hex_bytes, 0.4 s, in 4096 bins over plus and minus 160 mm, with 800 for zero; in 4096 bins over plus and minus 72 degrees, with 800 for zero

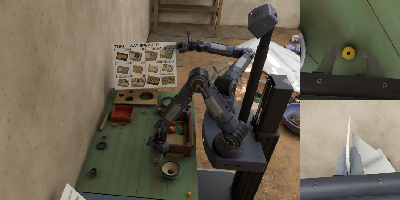R 121 842 1656, -100 0 -8, -7 50 87, 3. L 36 1173 988, -15 98 -15, -70 0 71, 48. Base. Camera 1209, 0 61 79, 100 -1 0

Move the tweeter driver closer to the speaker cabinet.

8017FE7FD800800800FFFB8A9FF7497D083B8DA912800800800
